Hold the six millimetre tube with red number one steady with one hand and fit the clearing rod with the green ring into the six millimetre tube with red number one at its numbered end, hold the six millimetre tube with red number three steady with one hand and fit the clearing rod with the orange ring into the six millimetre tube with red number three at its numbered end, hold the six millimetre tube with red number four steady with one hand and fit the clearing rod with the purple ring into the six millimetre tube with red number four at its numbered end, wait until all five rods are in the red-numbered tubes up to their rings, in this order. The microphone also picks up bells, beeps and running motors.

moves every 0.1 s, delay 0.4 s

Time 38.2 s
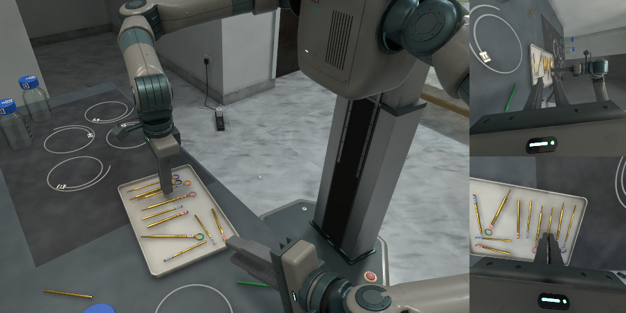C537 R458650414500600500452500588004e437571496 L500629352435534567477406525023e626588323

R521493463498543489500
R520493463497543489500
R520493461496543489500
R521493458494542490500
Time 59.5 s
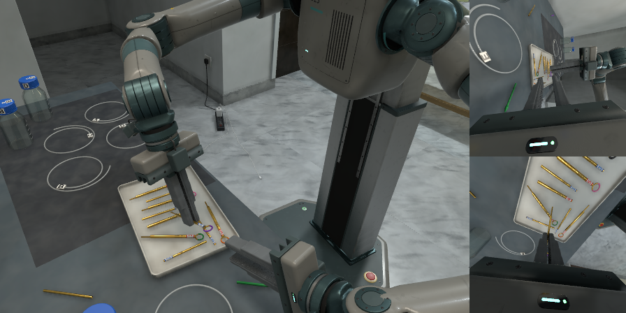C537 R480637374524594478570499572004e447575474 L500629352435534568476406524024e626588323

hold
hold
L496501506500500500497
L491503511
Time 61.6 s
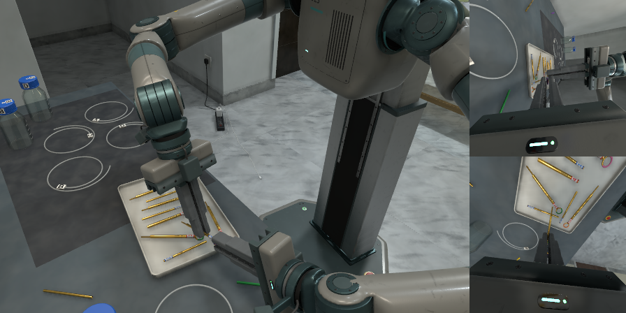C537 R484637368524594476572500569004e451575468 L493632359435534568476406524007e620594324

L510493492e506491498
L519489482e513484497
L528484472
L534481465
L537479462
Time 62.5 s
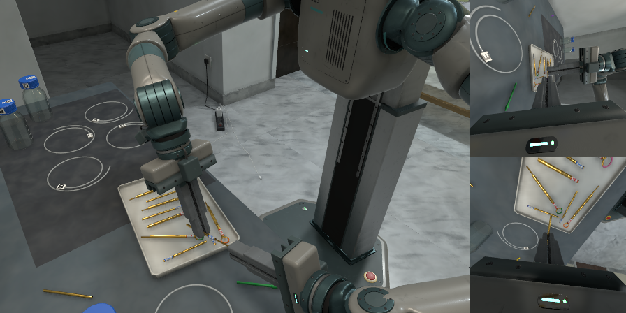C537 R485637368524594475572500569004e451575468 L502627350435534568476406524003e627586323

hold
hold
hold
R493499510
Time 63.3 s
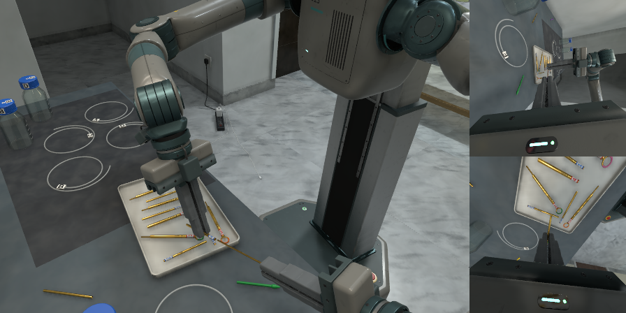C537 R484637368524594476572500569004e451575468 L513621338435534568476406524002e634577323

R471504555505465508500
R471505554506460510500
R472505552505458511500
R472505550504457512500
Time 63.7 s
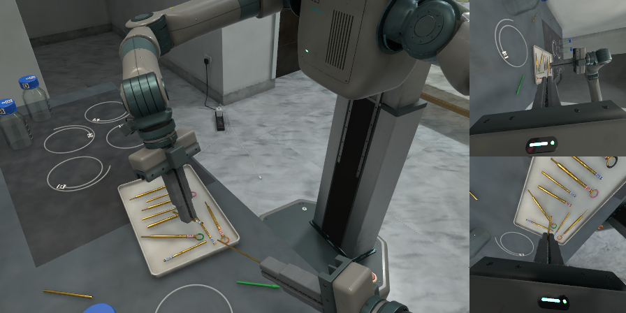C537 R475638380524595480563501578004e446575477 L513621338435534568476406524002e634577323

R471504549502457512500
R470505550500458512500
R469506550499461511500
R471514547499469508500
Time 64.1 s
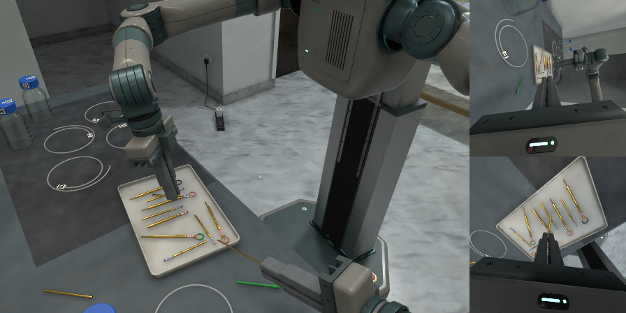C537 R464640399518598495518501598004e441572486 L513621338435534568476406524002e634577323

R476523540499478505500
R485529526499488503500
R494528512
R499521504500499501500
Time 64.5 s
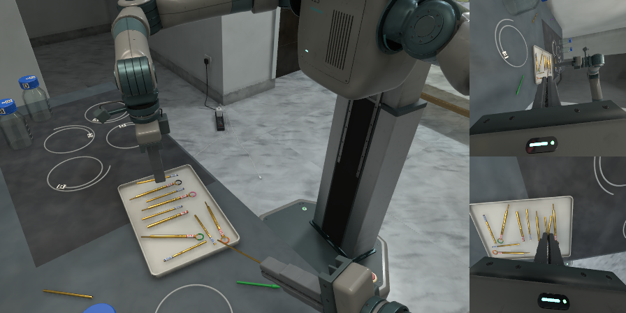C537 R453642416504600500468501595004e436568498 L513621338435534568476406524002e634577323

R501514501
hold
R501502501500500500515
R500500501500500500509
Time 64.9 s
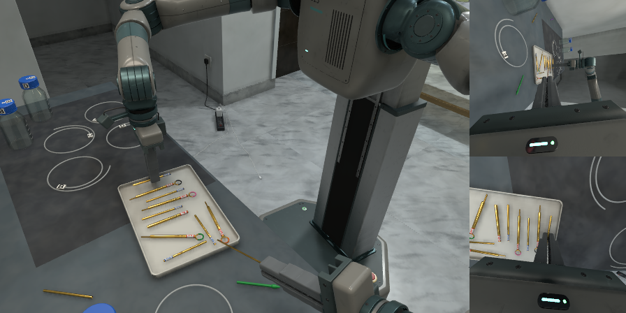C537 R448652425500600500454500589004e435572508 L513621338435534568476406524002e634577323

hold
hold
hold
hold
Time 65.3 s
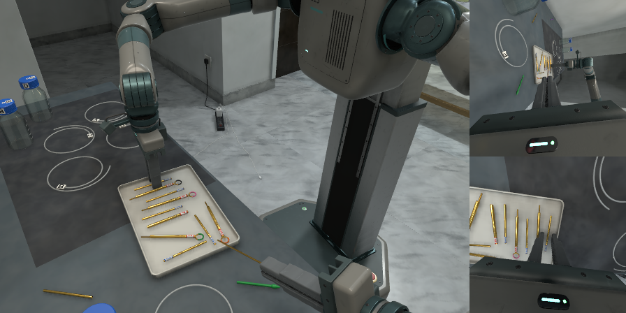C537 R448655425500600500454500589016e435574508 L513621338435534568476406524002e634577323

R501488501
R502478499
R508472485
R515476468500499500503
R522485453500498500500
R526493446500498500500
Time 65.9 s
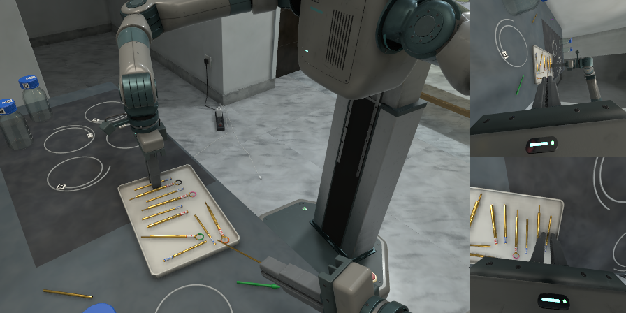C537 R448654425500600500454500589013e435574508 L513621338435534568476406524002e634577323

R527498444499498500500
R526500447499498500500
R519508461
R512514477
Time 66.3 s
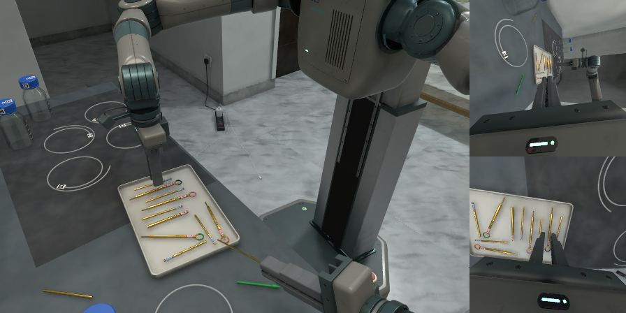C537 R452646415500600500453500588016e437570498 L513621338435534568476406524002e634577323

R504513491
R501506498
hold
hold
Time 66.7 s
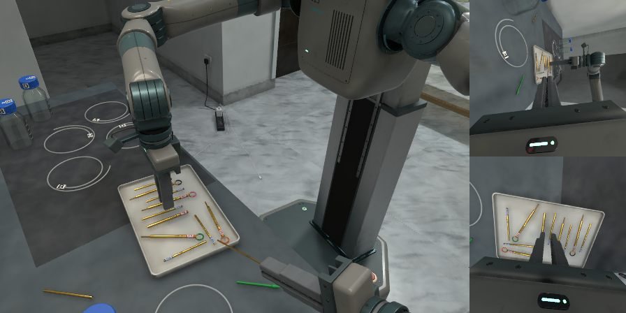C537 R462647396500600500451500587016e444571479 L513621338435534568476406524002e634577323

hold
R500505502
R500510503
R500513503
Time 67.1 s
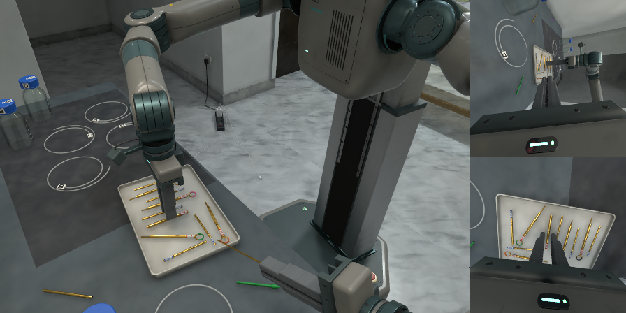C537 R463650393500600500451500587016e445573477 L513621338435534568476406524002e634577323

R500511502
hold
R501502501500500500484
hold
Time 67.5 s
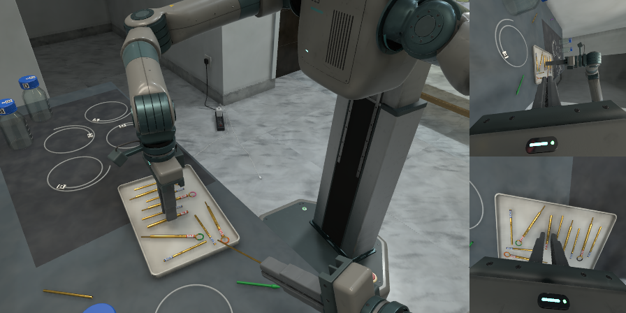C537 R463652394500600500451500587016e446574477 L513621338435534568476406524002e634577323

hold
hold
R500498501
R500492501
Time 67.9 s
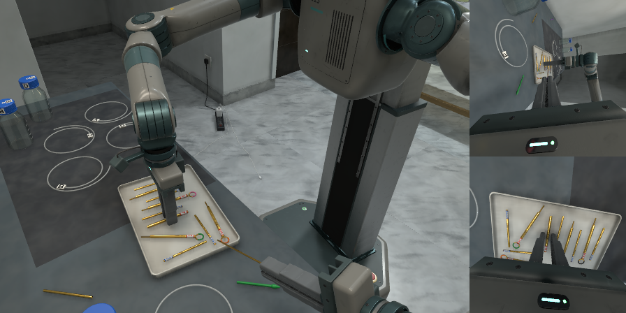C537 R463655394500600500451500587009e446576477 L513621338435534568476406524002e634577323

R501483501
R505471497500504499500
R509464492501510498500
R513468487502522495500
R516478484503533492500
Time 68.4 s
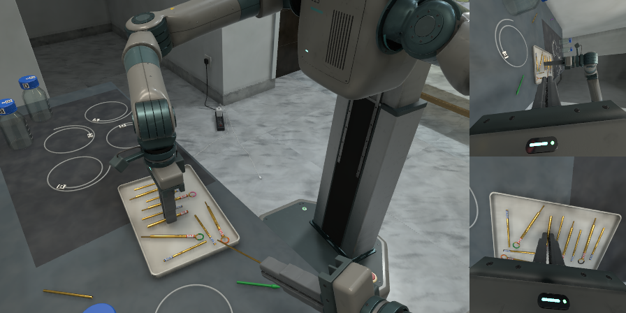C537 R463654394500600500451500587006e446575477 L513621338435534568476406524002e634577323

R517488484502540489500
R516492484501543488500
R515493484499543488500
R515493483497543489500
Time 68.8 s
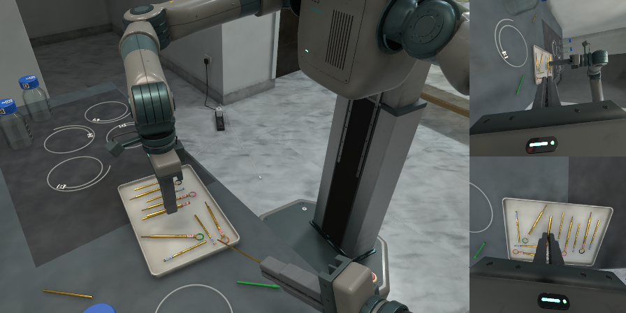C537 R465644391503600501462500592006e446570474 L513621338435534568476406524002e634577323

R515493481496543490500
R516493480495542490500
R520493475494537491500
R523493471495529493500
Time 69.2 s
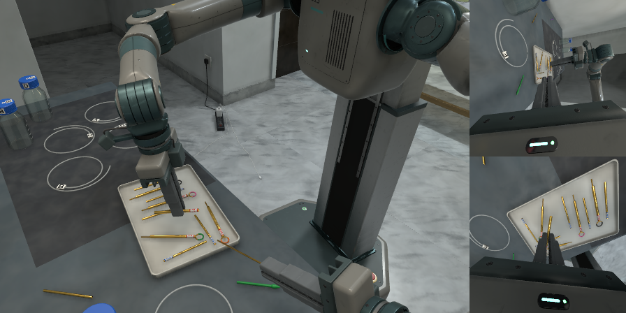C537 R471640385517599498513500599006e448572471 L513621338435534568476406524002e634577323

R524494472496518496500
R521496478
R513498488
hold
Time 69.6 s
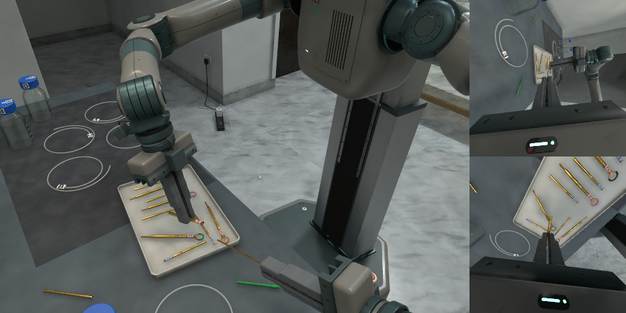C537 R477638377524596482560500580006e448576473 L513621338435534568476406524002e634577323

hold
hold
hold
L500499502
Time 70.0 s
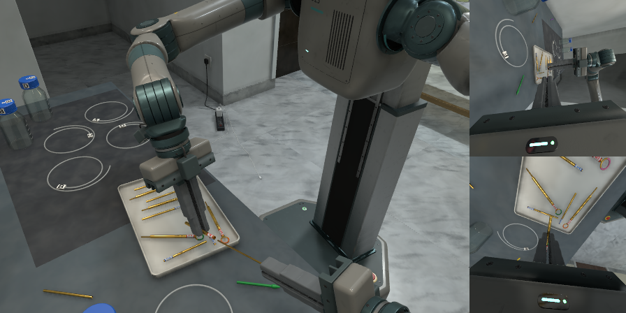C537 R484637368524594476572500569006e451577468 L513621338435534568476406524002e634577323

hold
L498499504
L497500505
L496501506
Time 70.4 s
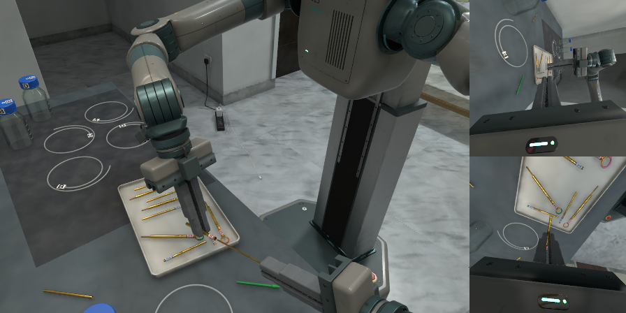C537 R484637368524594475572500569006e451577468 L513621338435534568476406524002e634577323

L495502508
L490504512
L485507518
L479510524
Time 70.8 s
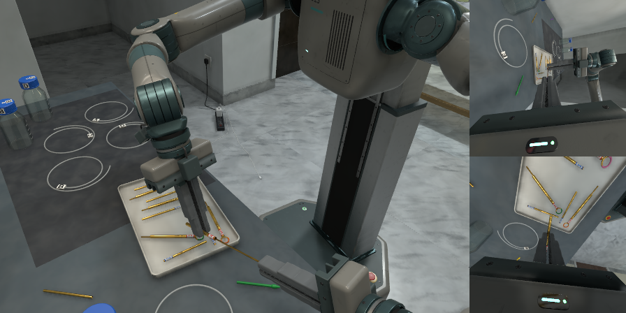C537 R484637368524594475572500569006e451577468 L512621339435534568476406524002e634578323

L475512529e481521500
L472514532e478521500
L471513532e477523501
L475512529e479522502
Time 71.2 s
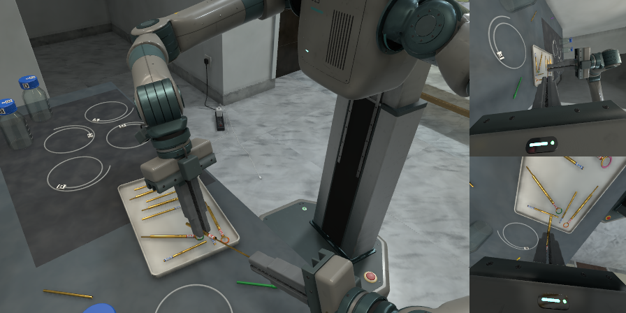C537 R484637368524594475572500569006e451577468 L508624343435534568476406524002e632581323

L480510524
R501499501 L486506517
L491503511
hold
